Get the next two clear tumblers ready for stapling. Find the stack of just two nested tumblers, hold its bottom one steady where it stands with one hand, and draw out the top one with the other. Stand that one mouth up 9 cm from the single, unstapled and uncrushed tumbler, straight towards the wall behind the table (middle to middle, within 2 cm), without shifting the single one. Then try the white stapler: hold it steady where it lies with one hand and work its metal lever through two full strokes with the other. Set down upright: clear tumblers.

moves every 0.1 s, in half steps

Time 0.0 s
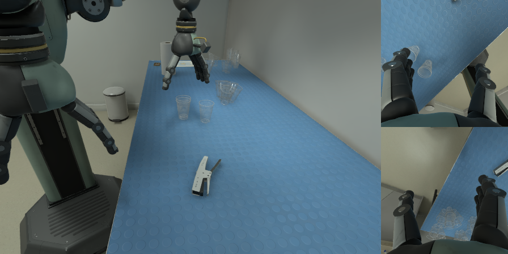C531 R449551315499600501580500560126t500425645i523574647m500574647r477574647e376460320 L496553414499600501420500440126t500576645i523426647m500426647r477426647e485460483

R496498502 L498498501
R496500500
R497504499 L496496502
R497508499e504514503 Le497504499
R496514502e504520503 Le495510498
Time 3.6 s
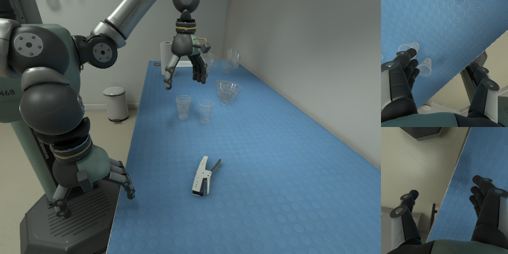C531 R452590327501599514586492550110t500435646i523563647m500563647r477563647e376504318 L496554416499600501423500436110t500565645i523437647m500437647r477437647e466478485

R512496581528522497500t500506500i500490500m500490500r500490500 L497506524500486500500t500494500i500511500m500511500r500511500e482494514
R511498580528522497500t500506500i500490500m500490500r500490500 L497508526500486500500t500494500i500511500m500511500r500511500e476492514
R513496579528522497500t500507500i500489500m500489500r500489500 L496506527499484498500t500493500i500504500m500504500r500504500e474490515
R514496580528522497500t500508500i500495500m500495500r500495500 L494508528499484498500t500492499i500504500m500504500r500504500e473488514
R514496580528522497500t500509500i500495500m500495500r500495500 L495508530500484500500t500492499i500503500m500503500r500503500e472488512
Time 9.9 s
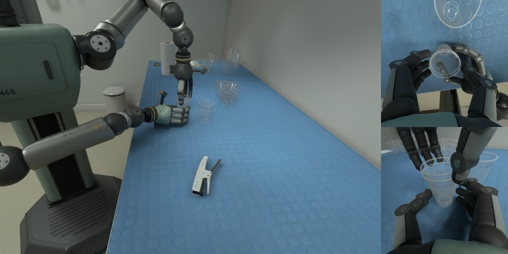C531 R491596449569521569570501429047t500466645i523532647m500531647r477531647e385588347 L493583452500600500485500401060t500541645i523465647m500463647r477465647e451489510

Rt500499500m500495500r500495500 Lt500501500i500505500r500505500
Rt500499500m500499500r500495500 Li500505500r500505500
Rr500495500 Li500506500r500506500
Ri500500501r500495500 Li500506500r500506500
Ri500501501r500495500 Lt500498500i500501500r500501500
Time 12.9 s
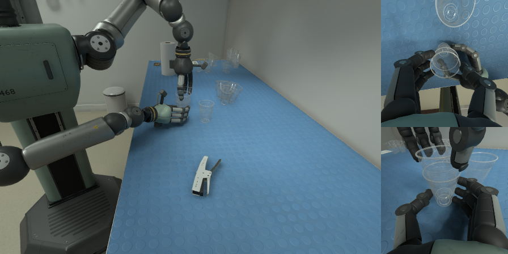C531 R491596449569521569571501429042t500468645i523532646m500528647r477522647e385588347 L493578452500600500485500401055t500539645i523473647m500465647r477473647e449487510

Rt500509499i500496500m500494499r500494499 L498470501
L498468501
L496464502
L496454500
L497440499
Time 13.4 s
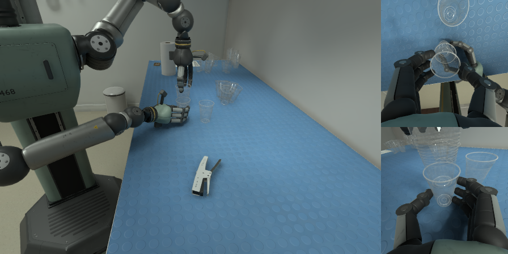C531 R491596449569521569571501429041t500468645i523531647m500527647r477522647e385588347 L493570452500600500485500401055t500539645i523473647m500466647r477473647e445484509

L503430501
L529440499500496500500
L561458496498492501500
L589482493499488503500
L601498491500486500500
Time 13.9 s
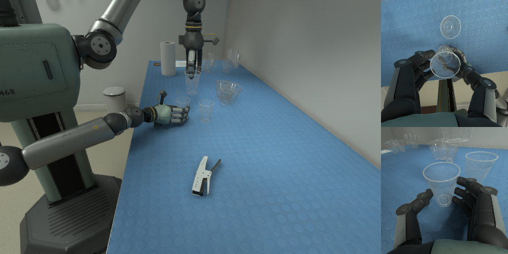C531 R491596449569521569570501429041t500468645i523531647m500527647r477521647e385588347 L505556451499600499490499400055t500539645i523473647m500466647r477473647e449477500

L606506491502482499500
L604508492500480500500
L600510494499480498500
L591508494501482497500
L570504496501486497500
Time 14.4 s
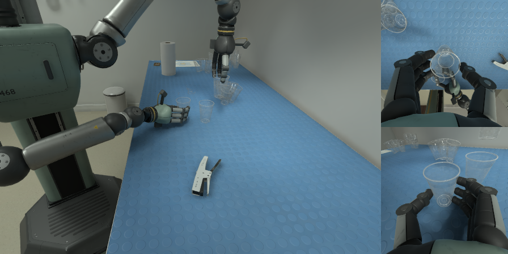C531 R491596449569521569570501429041t500468645i523531647m500527647r477521647e385588347 L533558449499600500507500400055t500539645i523473647m500466647r477473647e466477483

L546502497499490498500
L520500499
hold
hold
hold
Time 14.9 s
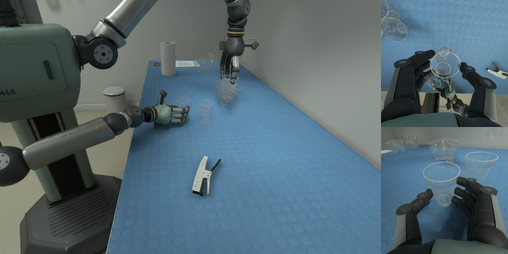C531 R491596449569521569571501429041t500468645i523531647m500527647r477521647e385588347 L540559449499600500511500401055t500539645i523473647m500466647r477473647e470478479

hold
Rt500507498i500498499m500496499r500496498 L498512501
Rt500502500i500499500m500499500r500499500 L497528499
Rt500499500i500501500m500501500r500501500 L497548499
L497564499
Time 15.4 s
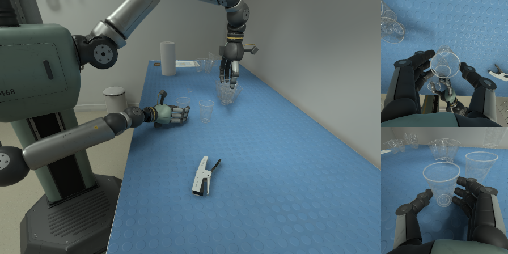C531 R491596449569521569571501429043t500467645i523531647m500528647r477522647e385588347 L540565448500600500511500401055t500539645i523473647m500466647r477473647e472481481

Rt500499500i500501500m500501500r500501500 L499574498
Rt500499500i500501500m500501500r500501500 L499572498
Rt500497500i500503500m500503500r500503500 L498564501
Rt500493500i500507500m500507500r500508500 L496550502
Rt500491500i500509500m500510500r500514500 L496532500
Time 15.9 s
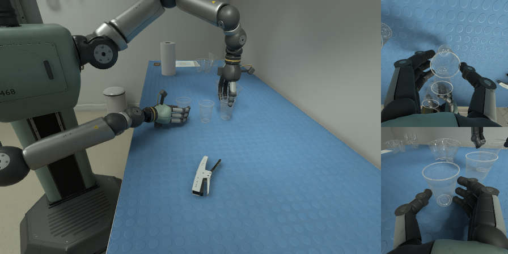C531 R491596449569521569571501429050t500464645i523535647m500531647r477526647e385588347 L540583448499600500511500401055t500539645i523473647m500466647r477473647e477490485

Rt500489500i500511500m500512500r500517500 L497518499
Rt500490500i500510500m500511500r500515500
Rt500494500i500506500
Ri500502500
hold
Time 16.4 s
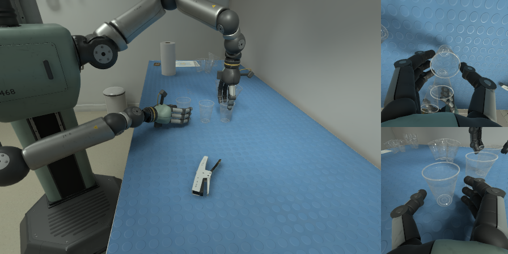C531 R491596449569521569571501429074t500453646i523546647m500545647r477544647e385588347 L540586448500600500511500401055t500539645i523473647m500466647r477473647e478491486

Ri500499500
Rt500500499
hold
Rt500499500i500501500m500502500r500502500 Lt500493499i500504499m500504499r500504499
Rr500502499 Lt500497500i500502500m500502500r500502500
Rt500499500 Lt500501500i500499500m500499500r500499500
hold
Rr500501500 Li500499500m500499500r500499500
Lt500501500i500499500m500499500r500499500
Lt500502500i500498500m500498500r500498500
Lt500506500i500493500m500494500r500493500
Lt500509500i500484499m500491500r500485499
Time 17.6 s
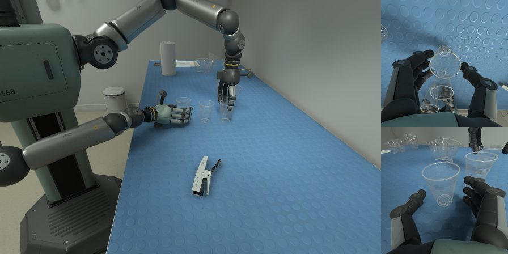C531 R491596449569521569571501429077t500452645i523546647m500547647r477547647e385588347 L540586448500600500511500401062t500542645i523469647m500462647r477469647e478491486

Lt500511500i500483500m500489500r500483500
Lt500507500m500493500
Lt500503500i500494500m500497500r500494500
Lt500499500
R489496492 Lt500498500
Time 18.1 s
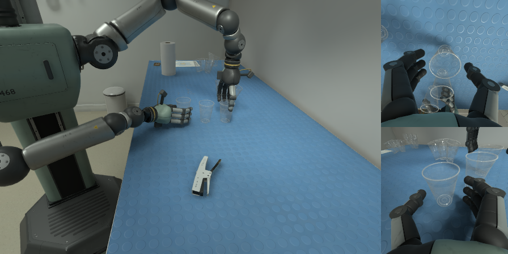C531 R491596449569521569571501429077t500452645i523546647m500547647r477547647e385588347 L540586448500600500511500401080t500551645i523453647m500453647r477453647e478491486

R478494480
R465488466
R452482455e469502448 Lt500499500
R448470441500502500500e466494437
R450458433498504501500
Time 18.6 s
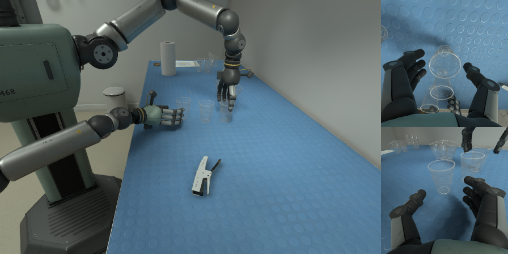C531 R483594441569521569570501429077t500452645i523546647m500547647r477547647e378589335 L540586448500600500511500401079t500549645i523453647m500453647r477453647e478491486

R470460428492512502500 L498488501
R499472427487522505500 L496472502
R519482427485526505500e503472474 L497448499
R526488431485528505500e509468482 L497426495
R527488430485530505500e511474490 L493438468503506496500
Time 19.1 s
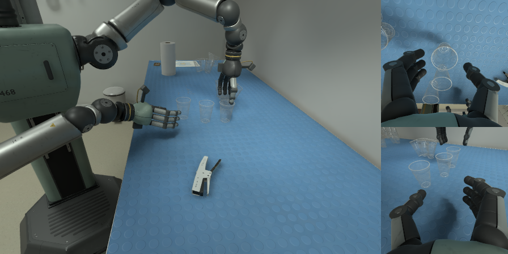C531 R482586419580531551555495417077t500452645i523546647m500547647r477547647e375583325 L540576448500600499511500401079t500549645i523453647m500453647r477453647e475486484

R529490429483530506500e507498505 L488470432506512495500
R531494428483528506500e506518521 L485502409507516496500
R530496427485528505500e504526529 L486514402506516495500
R530498427485528505500e506524530 L487518403505516493500
R531500424483530506500e512506519 L485520404505516493500
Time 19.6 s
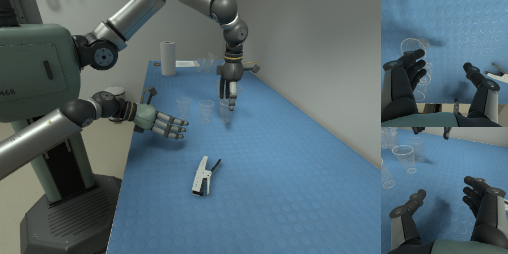C531 R491585398588541523532484407077t500452645i523546647m500547647r477547647e376586329 L537575425505600505498506400079t500549645i523453647m500453647r477453647e478482470

R532502421483530506500e516484505 L485526404504516496500
R534504418483530506500e519474497 L486528406504514496500e530516431
R533506418485528505500e518472495 L487532408504514496500e534530434
R530506427487526505500e518474495 L488534410504514496500e531534433
R523504444488520504500 L488532414504512494500e527534433
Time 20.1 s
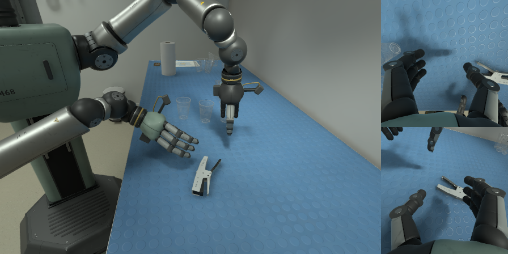C531 R499587377588548496510473404077t500452645i523546647m500547647r477547647e380580329 L534583402510599510485511402079t500549645i523453647m500453647r477453647e485486450

R514502461492514502500 L488530423502510495500e520530434
R507498478496508500500 L490524440501508497500e511522443
L492516457501506497500e508518458
L495506476499504498500e507514478
L496500493500502500500e504508491
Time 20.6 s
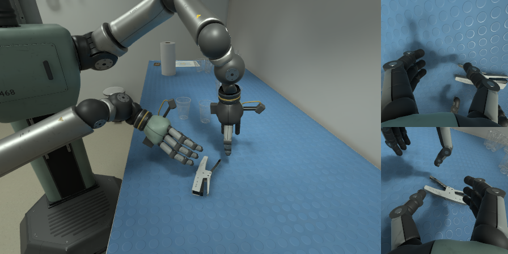C531 R503588370586548485502468405077t500452645i523546647m500547647r477547647e381578329 L532591385514598511478514403079t500549645i523453647m500453647r477453647e488491438

hold
hold
hold
R502510499
R507522496498500501500 L496500502
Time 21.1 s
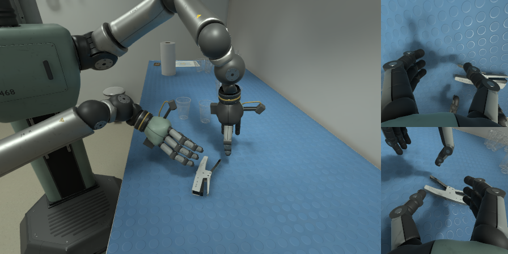C531 R503589370586548485502468405077t500452645i523546647m500547647r477547647e381578329 L532591384514598511477514404079t500549645i523453647m500453647r477453647e489492438

R512532494 L496514502
R515538495 L492532502
R514538493 L490544503
R511530495 L487546502
R508522498 L487538505
